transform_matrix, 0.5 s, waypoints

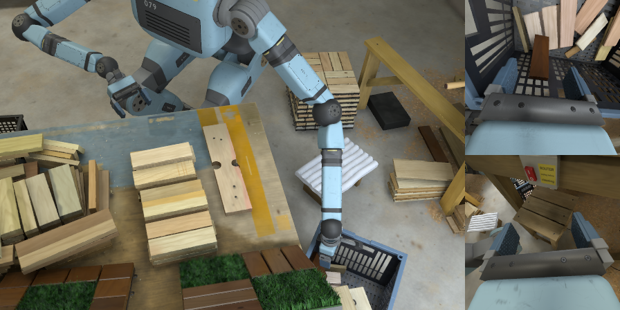R 411 68 685, 24 88 -41, 96 -26 0, 94. L 284 825 248, -1 13 -99, 99 14 0, 82. Camera 1216 991 1865, -54 -35 -77, -56 83 2
right matrix: 0.107 0.965 0.240 0.411 0.396 -0.263 0.880 0.068 0.912 0.001 -0.410 0.685; gripper: 0.094
left matrix: -0.141 0.990 -0.015 0.284 0.981 0.142 0.133 0.825 0.134 0.004 -0.991 0.248; gripper: 0.082

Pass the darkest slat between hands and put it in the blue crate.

right matrix: 0.106 0.965 0.241 0.411 0.396 -0.263 0.880 0.068 0.912 0.002 -0.410 0.685
left matrix: -0.142 0.990 -0.015 0.284 0.981 0.143 0.130 0.831 0.131 0.004 -0.991 0.347; gripper: 0.094
